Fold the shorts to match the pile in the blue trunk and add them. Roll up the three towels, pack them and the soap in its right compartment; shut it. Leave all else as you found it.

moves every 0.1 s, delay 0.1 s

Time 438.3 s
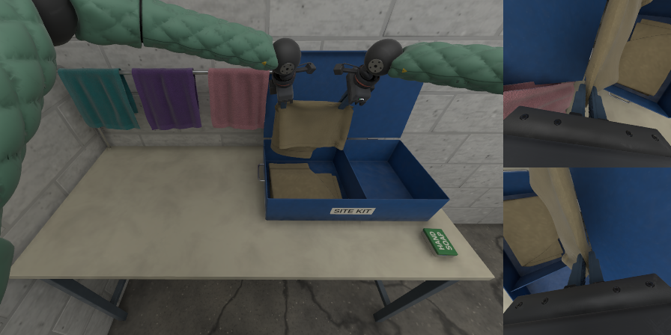C544 R580594428487588547506454588008e669534305 L528594428512588547506546411008e408512353 E500543

R498513513 L497514513
R498512513501501500500 L497513513502500500500
R498511512 L497513512
R498511511502500499500 L498512511
R498511511 L497512511502499500500
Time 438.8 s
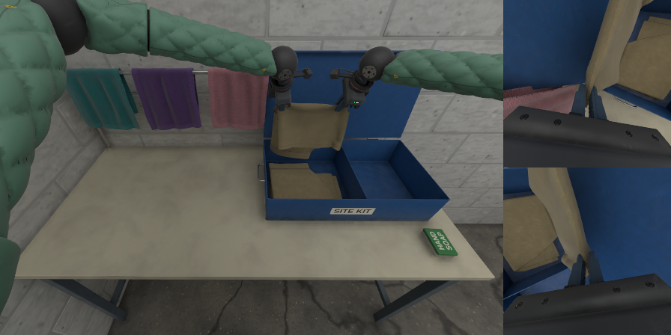C544 R580601434487587548507453588008e667537309 L528600434512587548506547412008e410516355 E500543

R498510512 L497511512
R498511513501501500500 L498512512
R498512512 L498513512501500500500
R498512510 L498514511
R498512509501500499500 L498513509
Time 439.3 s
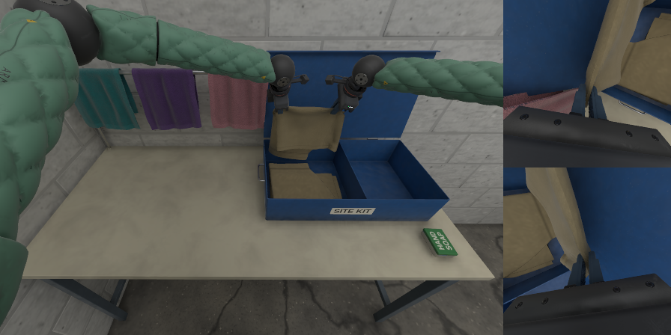C544 R580607441488586549507452587008e663540313 L528607441512586549507548413008e412522357 E500543

R499512505e490507513 L498513505502500500500
R499513500501500500500e493507509 L498515500
R499512496e495508507 L498515496e510514505
R499514493e496511506 L498514493
R499512489e497509505 L499511489
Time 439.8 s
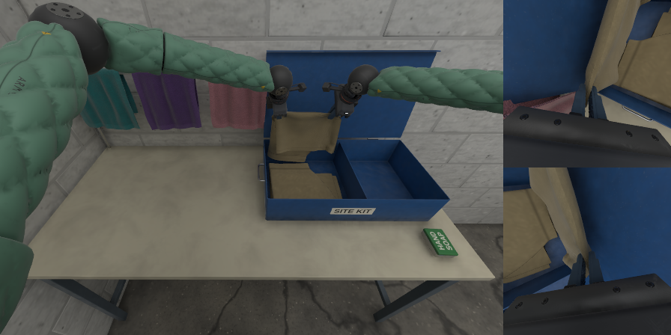C544 R580615443488586549507451587008e662542315 L527615443512586550507549413008e414526358 E500543

R499512485e500508501 L498512485
R499510483 L498510483
R499510482 L498510482500500500500
R499510482 L498511482499500500500
R499511482499500500500 L499512483
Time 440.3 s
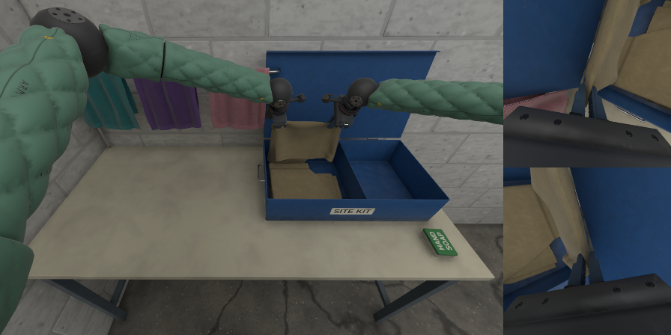C544 R579622436488586550507451587008e665545312 L527622436512586550507549413008e412528359 E500543

R499512483498500500500 L499513483498500500500
R499512484498500499500 L499513483498500500500
R499513483498500499500 L498513483498500500500
R499512483498500500500 L498513483498500500500
R499512483498500500500 L499512483498500500500e506511503
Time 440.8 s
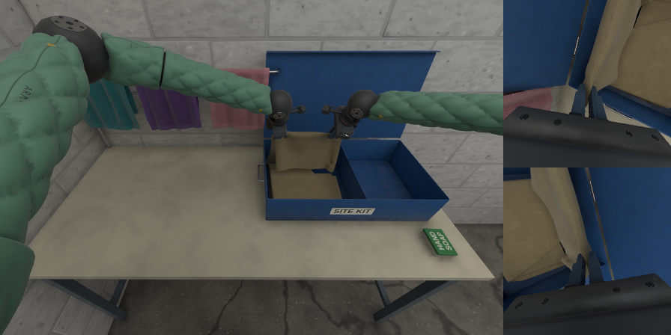C544 R579629428488587547507453588008e667548310 L527629428512587547506547412008e411531359 E500543

R500512483498499500500e499504502 L499513483498500500500e507511503
R500513483498499500500 L499513483e506511503
R499512483498500500500 L498514483498500500500
R498513483498500500500 L498513483498500500500
R499513484498500499500 L498513484498500500500
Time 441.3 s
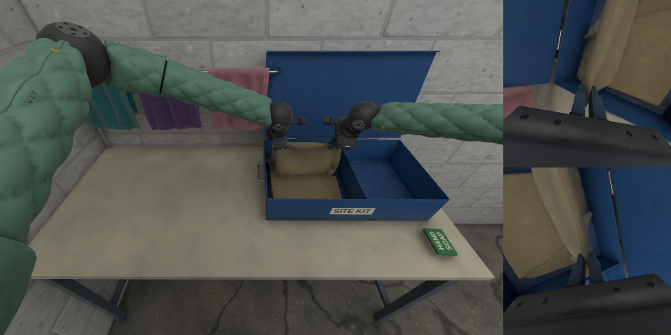C544 R579636420487589544506457590008e669549307 L527636420512589544506543410008e411533360 E500543

R499513484498500499500 L498513484498501500500
R499513483498500500500 L498513483498501500500
R499512483498500500500 L499512484498500500500
R500512484497500500500 L499512484498500500500
R499512484497499500500 L499512484498500500500
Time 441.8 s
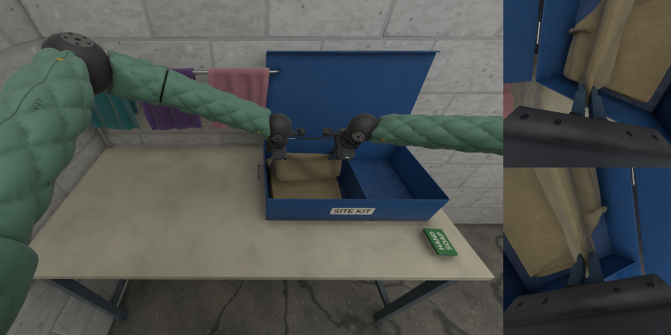C544 R579644412487590541506460591008e671552305 L527644412513591540505540408008e410537360 E500543

R499512484498499500500 L498512484498500500500e505509502
R499512484498500500500 L498512484498500500500
R499512484498500499500 L499512484497500500500
R499511484498500499500e497502505 L499512484
R499512484497499500500e498504503 L498512484498501500500
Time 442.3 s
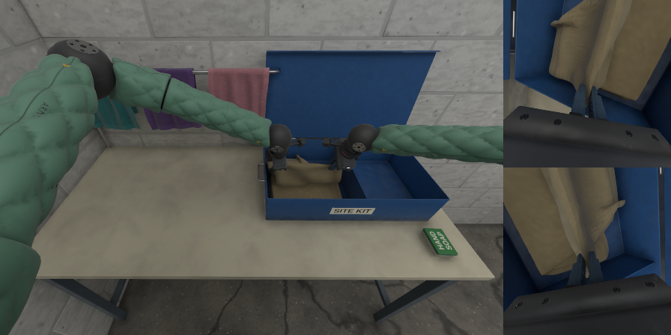C544 R579651405487592537505464593008e672555303 L527651405513592536505536407008e410541361 E500543

R499511484e498504503 L498512484498501500500
R500512484497500500500e498506503 L499513484497500500500
R500512485 L499512484497500500500
R499512484497500500500 L499512484
R499511484 L499511485498500500500
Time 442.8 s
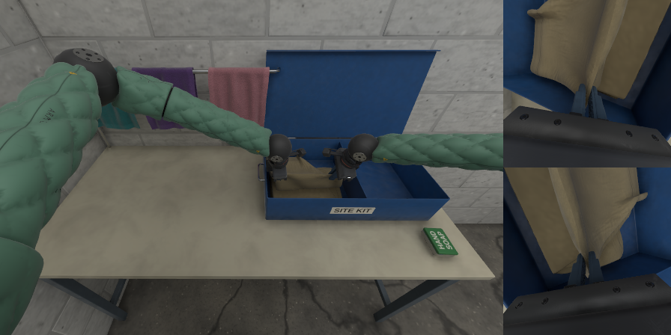C544 R579657397486594532505468595008e673555301 L527658397513594532505532405008e410544361 E500543

R499511484498499499500 L498511484497500500500
R499510485498499499500 L498510485
R499508486498500500500 L498509486498501500500
R499508487498500500500 L499508486
R499508487498500500500 L499507487498500500500e508506502
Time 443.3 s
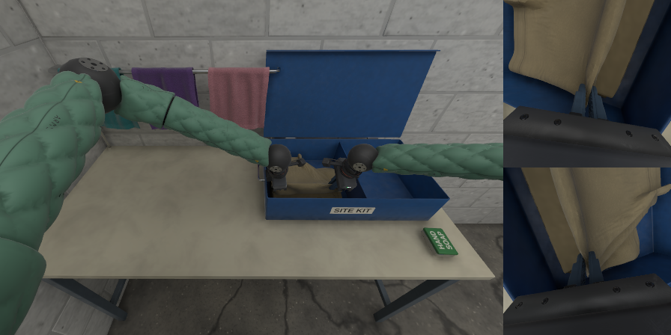C544 R579664390486595529504472596008e674558300 L527664390513595529504528404008e410549361 E500543

R499507486 L499507486e507507501
R500506487499500500500 L499506487498500500500
R500506490 L498506490
R499502494499500500500
hold
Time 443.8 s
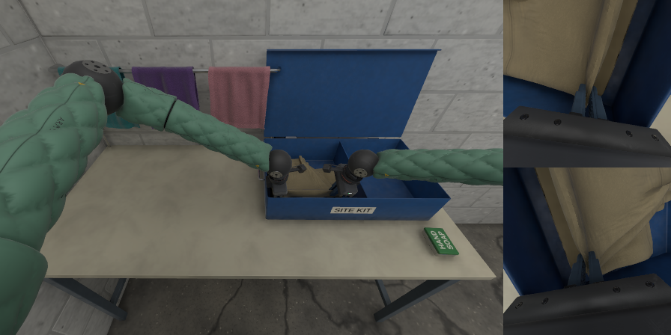C544 R579667385486596525503475597008e675559298 L527667384513596524503524403008e411550361 E500543

R500500496502501500500
hold
hold
hold
hold
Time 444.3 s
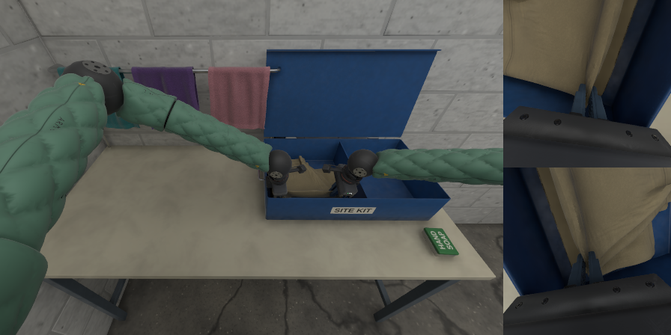C544 R579667385486596524503476597008e675559299 L527667384513596524503524403008e411550361 E500543

hold
hold
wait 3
R500497494501501500500 L500498497
R500495493 L500496496500500500500
R500492492500501500500 L499494495498500500500
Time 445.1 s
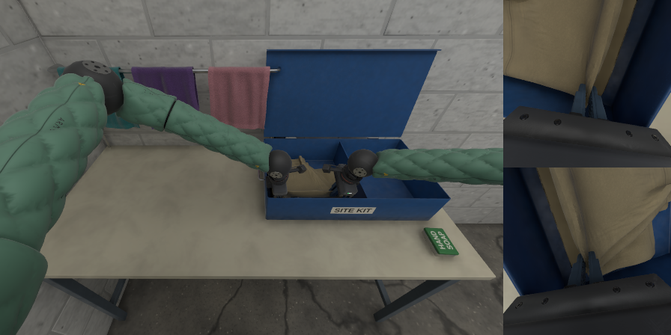C544 R579667385486596523503477597008e675559299 L527667384513596525503525403008e411550361 E500543

R500490490499500500500 L499491494
R500491494
hold
L498500501499500500500
hold
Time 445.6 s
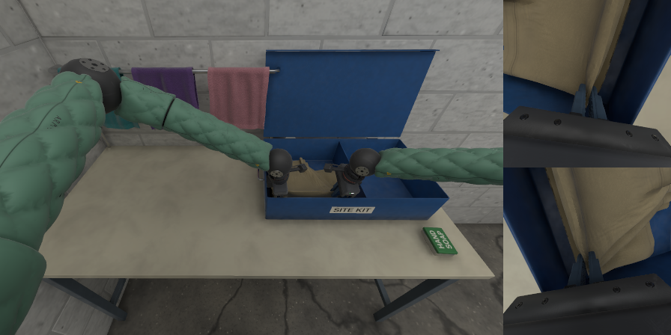C544 R579665383486596522503478597008e676558298 L527665383513596523503523403008e410549362 E500543

hold
hold
hold
R499498498500500500504 L499498498500500500510
R499498498499500500516 L499498498499500500516
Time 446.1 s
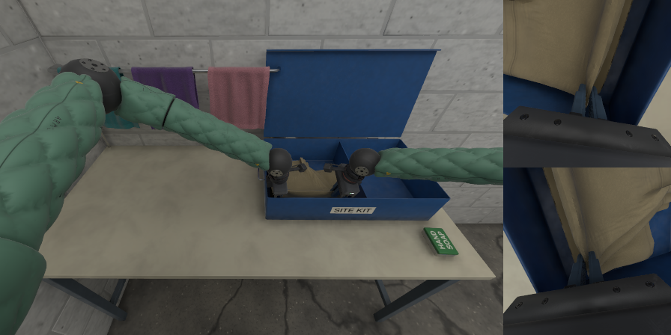C544 R579665383486597522503478597008e676558297 L527665383513597523503522403008e410549361 E500543

R499499498 L499499498498500500500
R499498498498500500512 L499499498498501500512
L499499498
R499497498499500500500 L499497498499500500500
R499494497499500500500 L499493497499500500500
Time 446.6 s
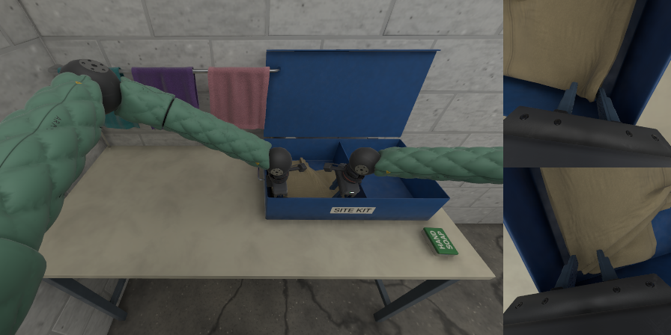C544 R579665383486597520503480598036e676558298 L527665383513597520502520402036e410549361 E500543

R499488497 L499488497499500499500
R499485498499500500500 L499486498499500499500
R499485498 L499486498499500500500
R498486498499500499500 L499486498
R499487498 L499487498499500500500
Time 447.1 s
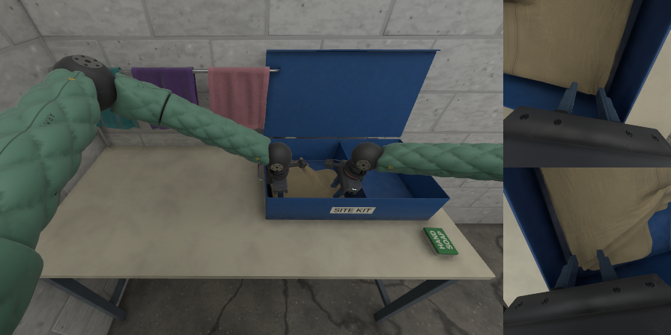C544 R579660382486597519503482598036e676557297 L527660382514597518503518402036e408547361 E500543

R499491499 L499491499
hold
hold
hold
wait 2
R497498499 L498499498
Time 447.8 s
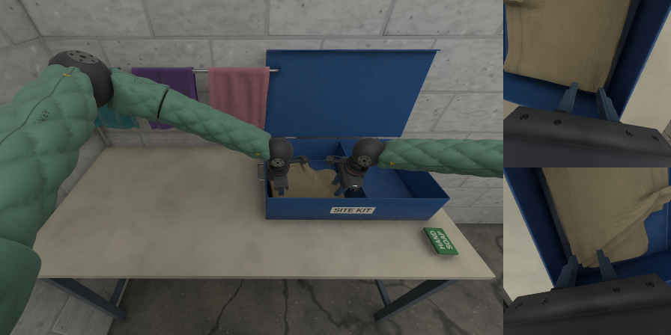C544 R579657382486597518503483598036e676556296 L527657382514598517503517401036e407545361 E500543

L497499499e504501501
hold
hold
hold
R499497499e496498507 L499497498
R499492499e496493506 L499493499e503499501
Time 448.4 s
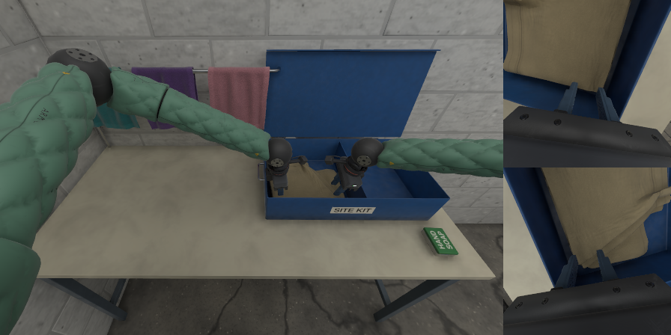C544 R579657382486597518503483598036e676556297 L527657382514598517503517401036e407544361 E500543

R499485499e497487506 L499485499e504492501
R499478498e498485504 L499478499e503487501
R499474498e498482504 L499474498e503484501
R499475498e497481505 L499476498e503484501
R499481499e496483506 L499481499e504487502
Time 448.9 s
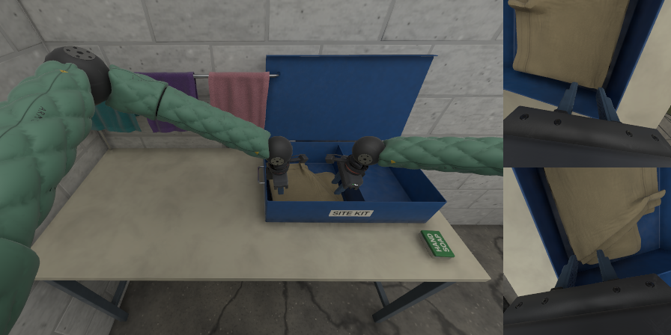C544 R579655382486597518503482598036e677554296 L526655382514598517503517402036e407543360 E500543

R499480499e496483506 L499480499e504486502
R499476500e497479506 L499476499e504482502
R499474499e497477506 L499474499e504480501
R499478498e497481506 L499478498e504485501
R499482498e497485506 L499482498e504488502
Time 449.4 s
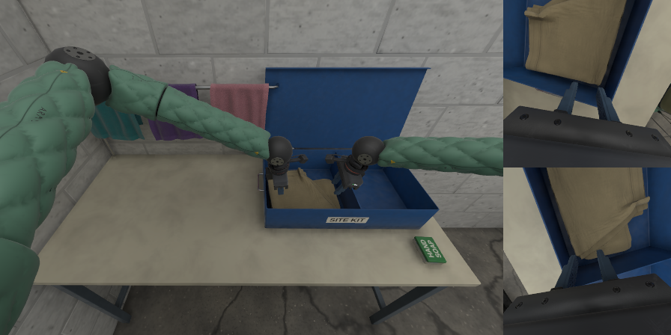C544 R579655382486597518503483598036e676554296 L526655382514598517503517401036e407543360 E500543

R499480499e497483506 L499480499e504487502
R499476499e497479506 L499477499e504483502
R499476499e496479506 L499476499e504482502
R499480498e496480507 L499480499e505484502
R499486499e496485508 L499486499e505490502
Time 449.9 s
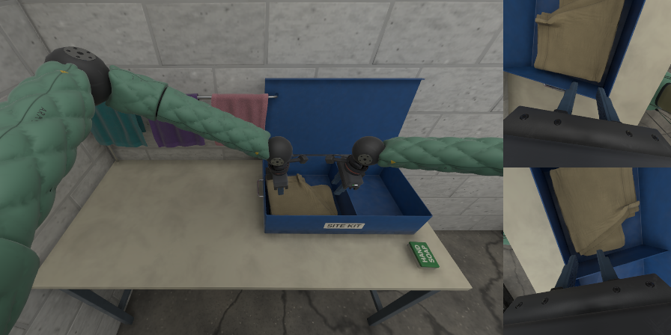C544 R579655382486597518503482598036e676555296 L526656382514598517503517401036e407543360 E500543

hold
hold
hold
R498497499
hold
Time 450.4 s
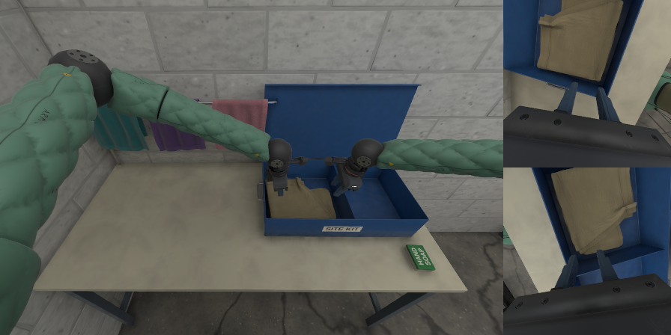C544 R579657382486597518503483598036e676555297 L527658382514598517503517401036e407545360 E500543

L495498499500499499507
L484497502498496495500
L474497506496492491514
L468497508496490489500
L468497507495490488507
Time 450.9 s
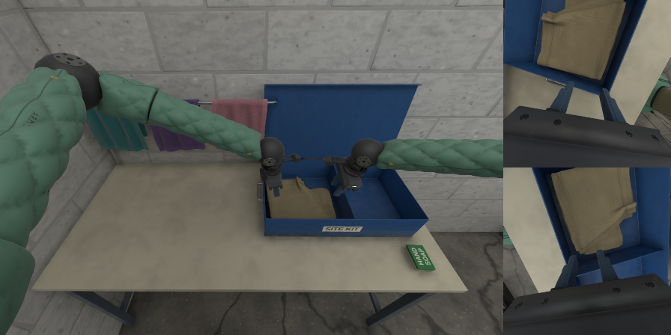C544 R578657382486597518503482598036e675555297 L521657383519597516509514401050e398546358 E500543

L469497507495490489500e460514485
L469497508495490489506e463515484
L471496508496490489500e464514483
L470497507496490489507
L469496508496491489500
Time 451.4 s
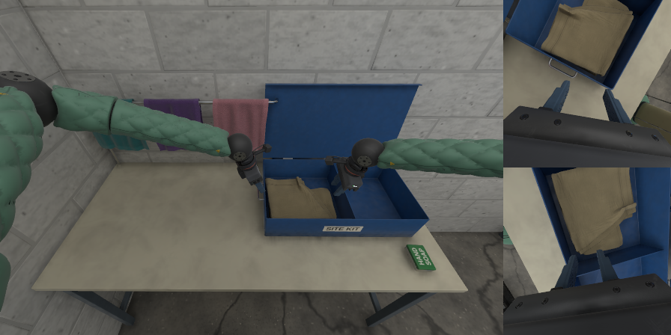C544 R579657382486597518503482598036e677555296 L506656388535593512528502404063e376552349 E500543

L468497508495491489507
L468496508495490489500
L470496508496490489507
L469497508496490489500e473514479
L470496508496491489506
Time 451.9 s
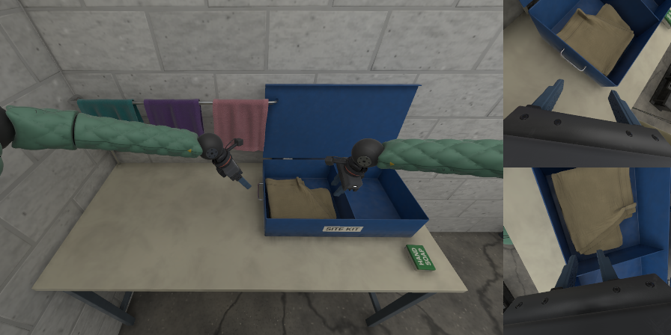C544 R579657382486597518503482598036e677555296 L491655393550585513544487411084e356560336 E500543

L470496508495491489500
L473496508496491490500
L484498504
L494499501499498498500
L500499499
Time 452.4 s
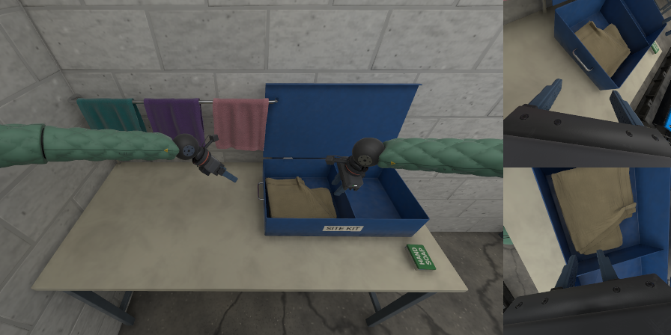C544 R580656382486597518503482598036e678555296 L478653397562577515553474419090e344564325 E500543

hold
L500498498
hold
L499498497
hold
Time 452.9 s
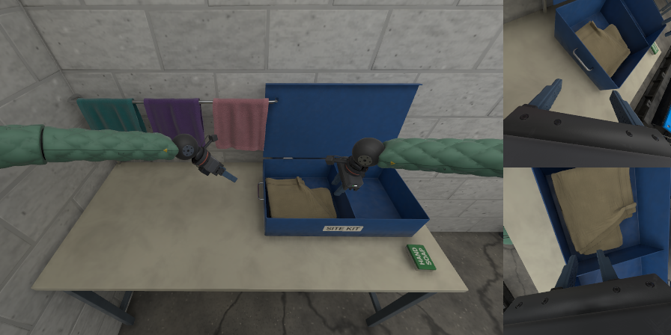C544 R580656382486597518503483598036e677555296 L478653397562577515553473420090e344564325 E500543

hold
hold
hold
L501498499500499499500
L503498500500497497500e505505504
L505499502500495493500e505505504
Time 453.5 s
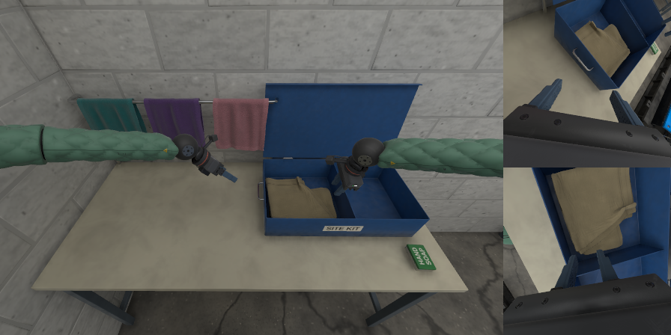C544 R580656382486597518503483598036e677555296 L478653397562577515553473420090e344564325 E500543

L507499504499492490500e504508503
L508498506498489487500e502511501
L508496509498487484500e502515500
L507495511498485482500e502514500
L506495511498484480500e502519499
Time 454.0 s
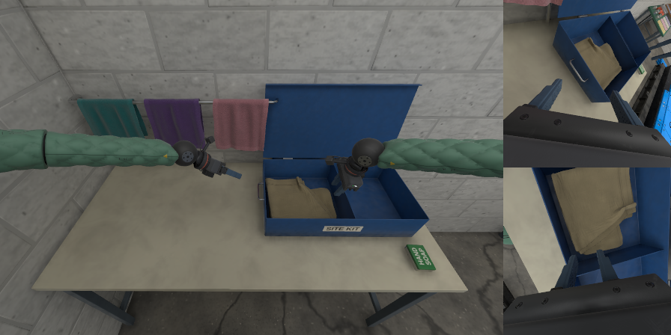C544 R580657382486597518503482598036e677555296 L482653400573564524559460429090e344566325 E500543

L504493512498483479500
L500492514497481478500
L495492516498480478500e500523496
L491492516498480478500e499527494
L486494514498481478500e499526494
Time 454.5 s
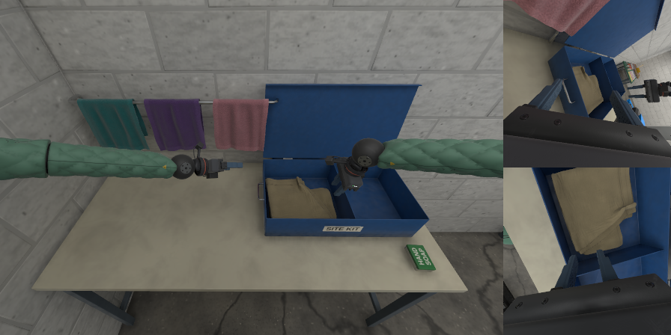C544 R580657382486597518503483598036e677555296 L483650409581537546558435450090e343570324 E500543

L483493513499483479500e501519497
L481495511499484481500e502517498
L481496509499486484500e502513499
L482497508500487487500e503512500
L484497506500490489500e503509501
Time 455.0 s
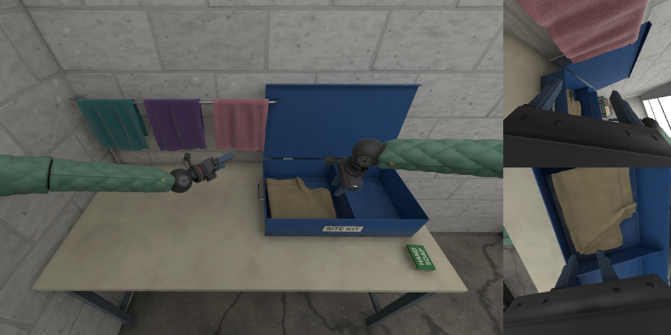C544 R580657382486597518503482598036e677555297 L475649416572512569544416469090e342578320 E500543

L488498503500493492500e504508502
L492498501501496495500e504505503
hold
hold
hold
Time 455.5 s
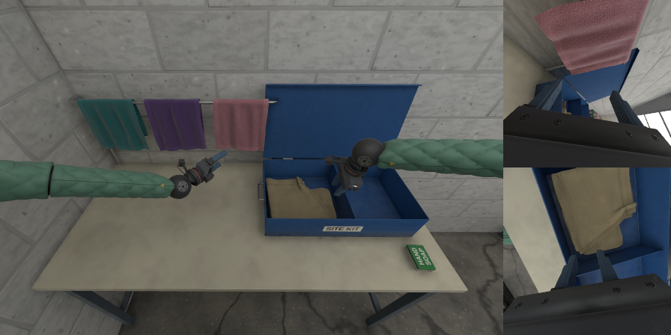C544 R580657382486597518503483598036e677555297 L469648418565503576537411473090e341580319 E500543

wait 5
R497499499500500502500
R492500499500501504500 L499499500
R485501500500502507500e494501511
R478502501500504510500e492502513
R473501502500505512500e492505513
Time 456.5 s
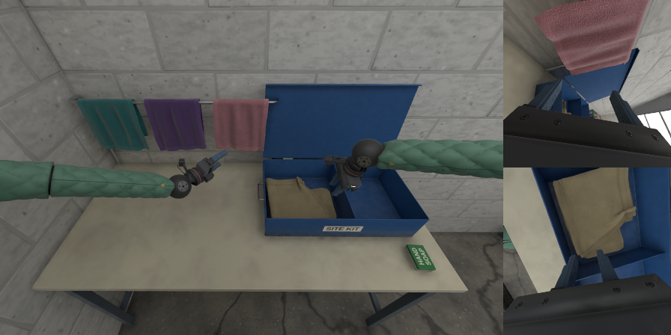C544 R577657382481597518505483598036e677555297 L469648418565503576537411473090e341580320 E500543

R468501503500507515500e492508513
R464500504500508518500e491509514
R461499505499510520500e491511514 L500498498
R458496506499511523500e490510515
R457494508498513524500e489512516
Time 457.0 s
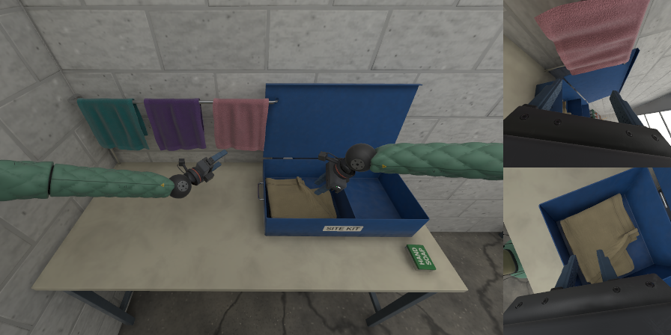C544 R560658385458588521522488597036e675558301 L469648418565503576537411473090e341580320 E500543

R458491510498514525500e489512516
R459488512497515527500e488514516
R461486514497516528500e488517515 L499498499
R464484515496518529500e488517515
R469483516496518528500e489520513
